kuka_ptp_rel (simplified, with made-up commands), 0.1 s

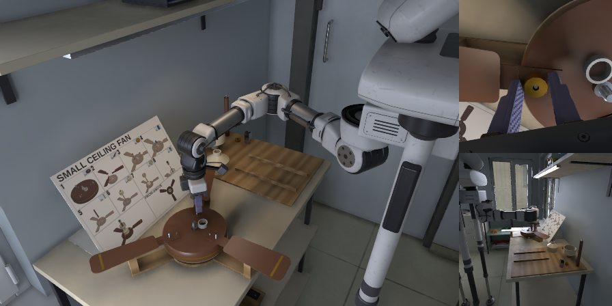R joints 29 93 -92 113 -88 87 -145, 646 212 893, 1 0 -100, -76 65 -1, 30. Torso joints 632. Base. Camera 102 836 1624, 46 -69 -55, -84 -54 -2

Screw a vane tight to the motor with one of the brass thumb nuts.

PTP_REL {A1 -0.21, A2 0.04, A3 -0.13, A4 -0.42, A5 0.26, A6 0.24, A7 -2.50}
GRIP(0.0)
